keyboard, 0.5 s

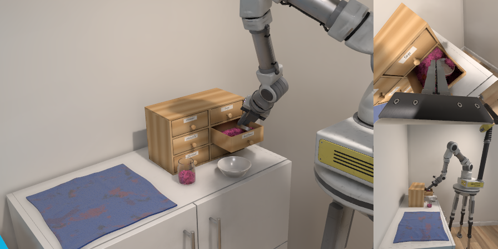R 157 538 1303, -28 69 67, 88 47 -11, 2. Camera 662, -2 38 92, 100 5 0

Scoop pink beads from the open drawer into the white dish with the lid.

> a14 r30 s30 i9 q1 l14 x2
